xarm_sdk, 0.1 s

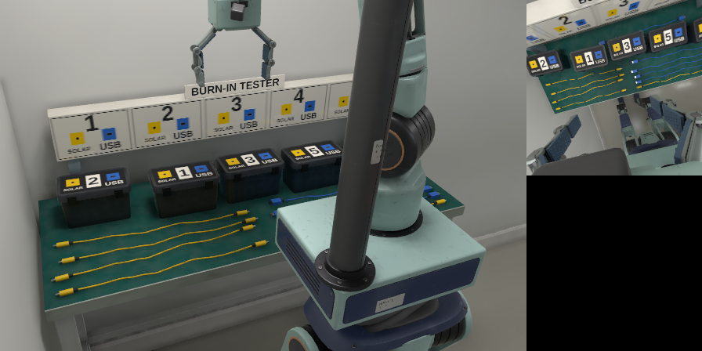R 429 125 414, 0 0 -100, 0 -100 0, 138. Camera -530 473 795, 78 -35 -52, -39 -92 4
arm.set_servo_cartesian([429.2, 125.1, 413.8, -180.0, 0.0, 0.0])
arm.set_gripper_position(850)

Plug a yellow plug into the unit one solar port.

arm.set_servo_cartesian([429.4, 125.1, 388.5, -180.0, 0.0, -0.1])
